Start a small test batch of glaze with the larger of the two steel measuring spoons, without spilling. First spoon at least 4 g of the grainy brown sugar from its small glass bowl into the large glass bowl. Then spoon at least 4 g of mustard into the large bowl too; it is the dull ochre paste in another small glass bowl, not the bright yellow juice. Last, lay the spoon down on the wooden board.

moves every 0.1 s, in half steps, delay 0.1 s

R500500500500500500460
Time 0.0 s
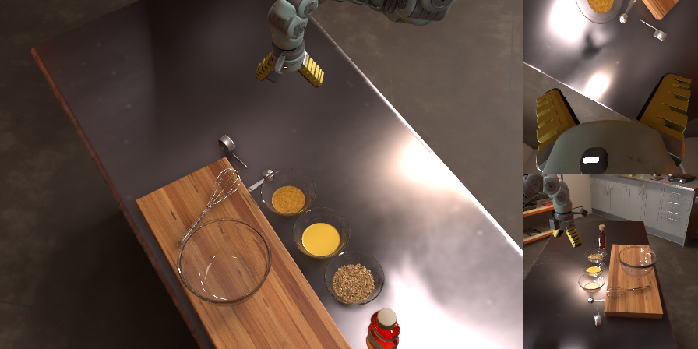C557 R498826529499600499402499522087e528781556

R497502501500498500460
R492504502502494501460
R482506503504488500500
R472512504506480501500
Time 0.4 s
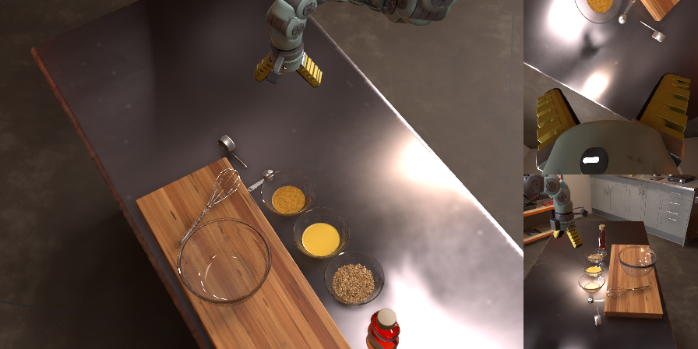C557 R496827529499600501402499517081e527781555

R461516506508472503460e481516474
R454518507508466503460e477524469
R449520506510462504465e475522464
R448522508512462503500e477516462
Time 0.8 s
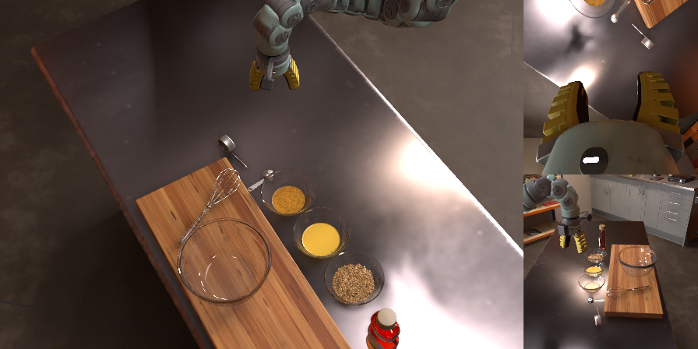C557 R488831530498600505400498497055e524784550

R446520507511462505500e478514463
R446520507510462504500e478514463
R445518506510462504500
R445518506511462505500
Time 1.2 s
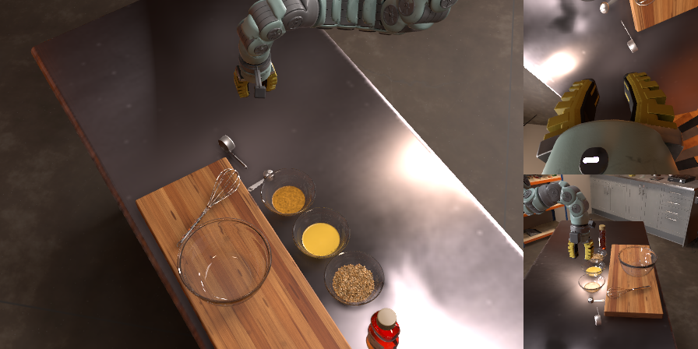C557 R477835532494599511405498470034e518787542

R445520508511462505500
R444518507510462506500
R449516506509464505500
R456514506509468505500
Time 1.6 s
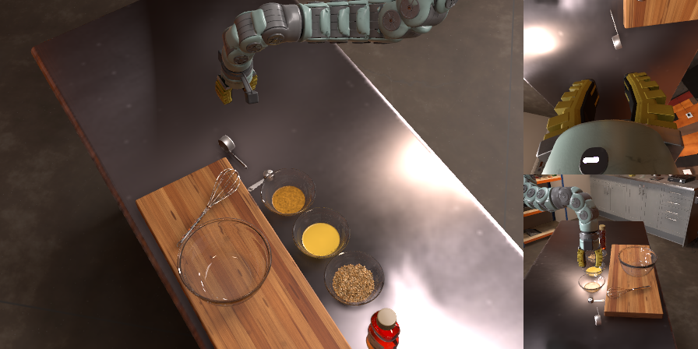C557 R466840533489598516416499445034e513787532

R466510502507476504500
R478508501505484503500
R487502502503492502500
hold
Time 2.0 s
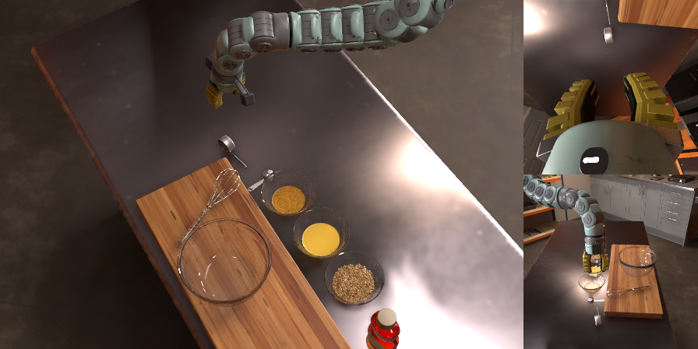C557 R460842533485597518426501433034e509786526

hold
R498500499
hold
R498504499e501508503
R500510500e502516504
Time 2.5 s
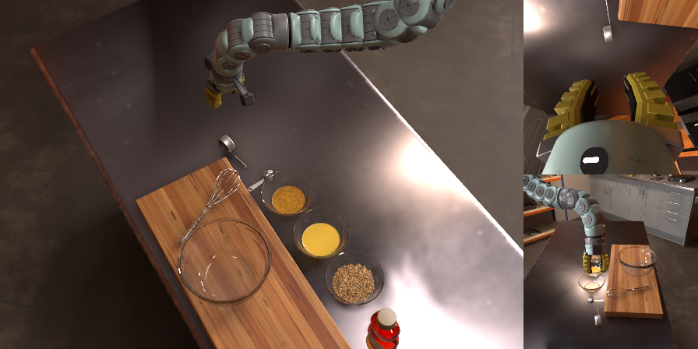C557 R459843533484597518426501432034e509787525

R502522501e502524501
R502534501e502534501
R501546498e501542498
R500554500e499546497
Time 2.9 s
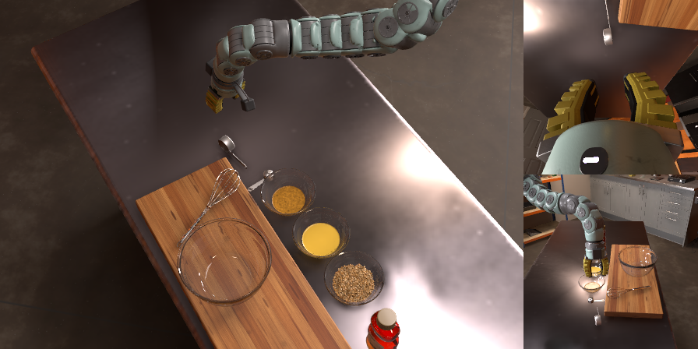C557 R459848533484597518426501432034e509792526

R498546499e499542497
R497542501e500540500
R499534502e502536501
R500536500e502538501
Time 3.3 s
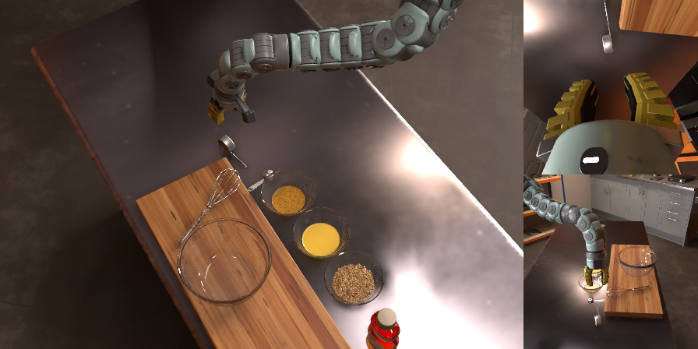C557 R459859534484597518426501432034e509801525

R501540498e502540501
R500538500e500536500
R499532502e502532501
R500532500e502534501
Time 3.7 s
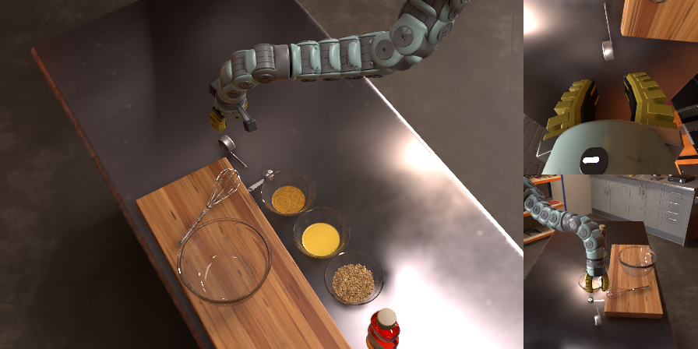C557 R459866533484597518426501432034e509809525

R500534500e502536501
R500538500e500538500
R500536500e500536500
R500534500e500534500
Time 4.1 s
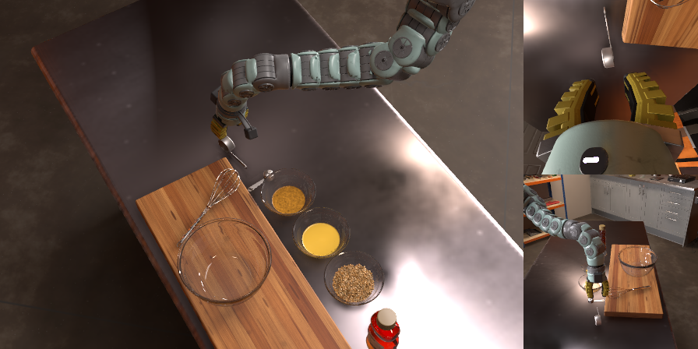C557 R459874533484597518426501432034e509816525

R500534500e500534500
R500536500e501534498
R500536500e500536500
R500534500e502536501
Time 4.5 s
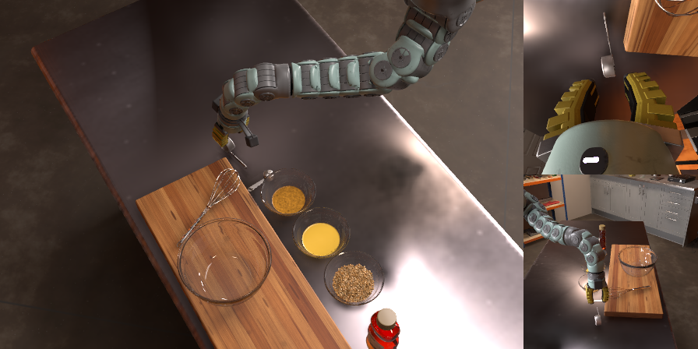C557 R459882533484597518426501432034e509824525

R500534500e502538501
R500530500e502538504
R500520500e501528503
hold
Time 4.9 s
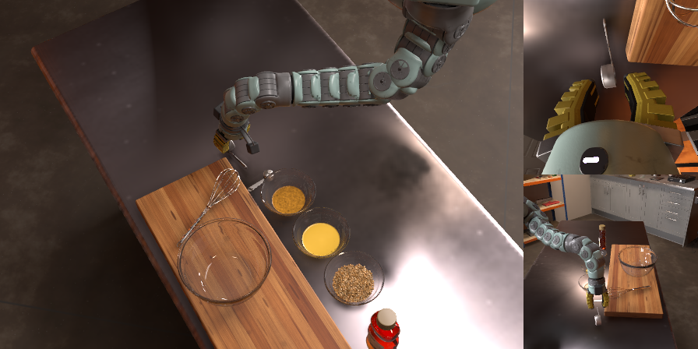C557 R460888534484597518426501432034e509832526

hold
R500502500
hold
hold
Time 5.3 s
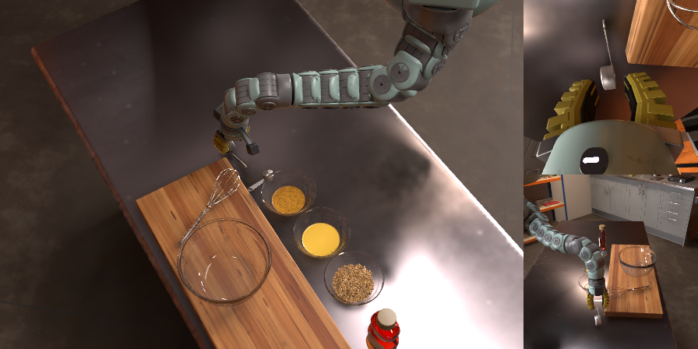C557 R459889534484597518426501432034e509833526

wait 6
R495502509
R488506519
R484512530
R484522533
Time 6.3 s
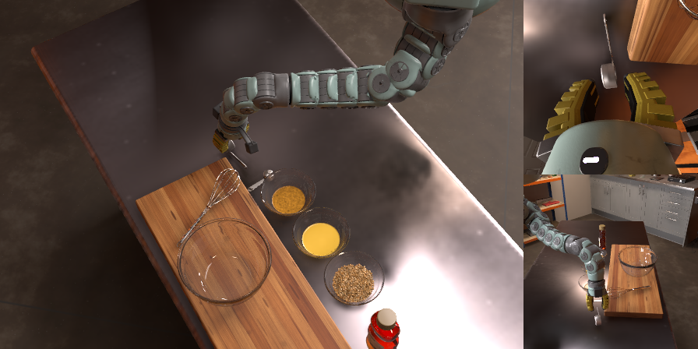C557 R458889536484597518426501432034e507832525

R490536524
R497546508500498500500
R502546501
R500536500
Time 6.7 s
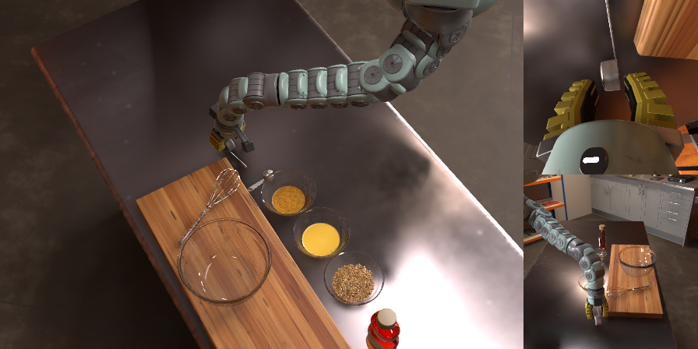C557 R456896540485597518427501432034e503832525

R505526503
R509518508
R515510514
R518504516e515504507
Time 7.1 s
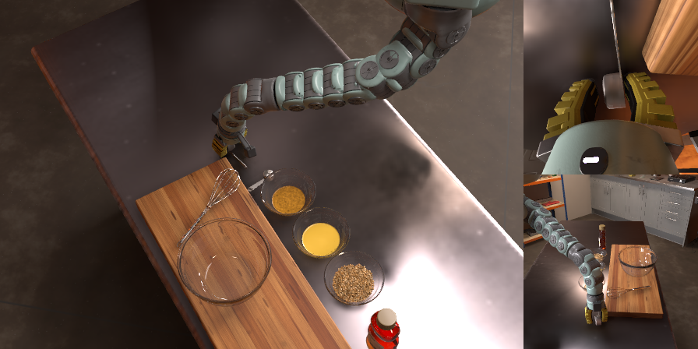C557 R457902541484597518427501432034e502834526

R517500518e515500507
R514498516e515500507
R510498511e511500505
hold
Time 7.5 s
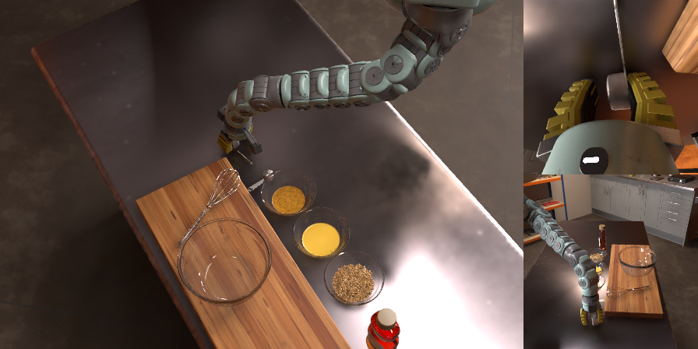C557 R460903544484597518427501432034e506835527

R500500496
R499502490
R505500484
R514498481
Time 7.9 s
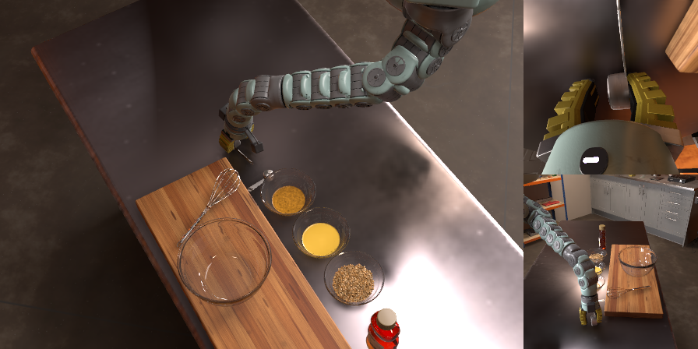C557 R461903544484597518427501432034e506835527

R526500474
R529500469
R530498467
R527496467501500503500e512472454
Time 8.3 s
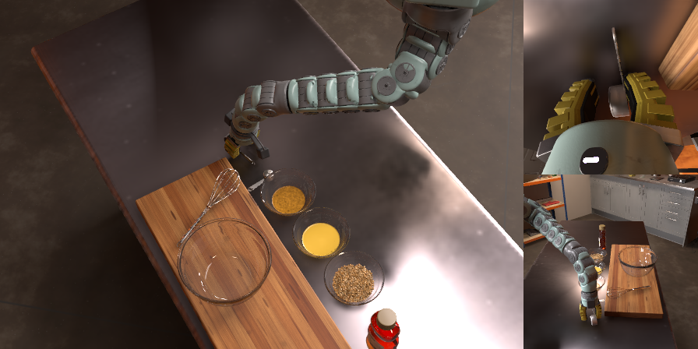C557 R466903539484597518427501432034e510833521

R523500474e504476463
R517502480e503484476
Re499492490
hold
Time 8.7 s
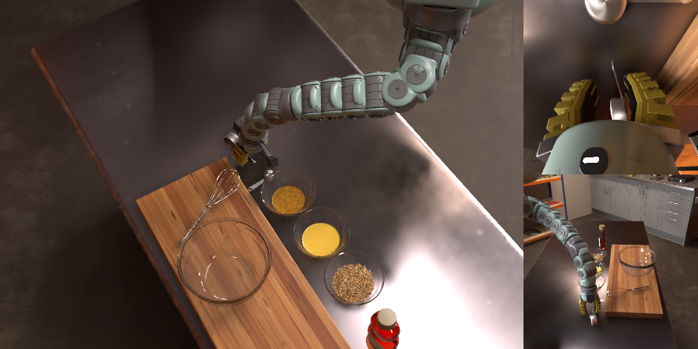C557 R471903533483597518427500432034e512828513

R499498502
hold
R500500500
R499502497498500499480
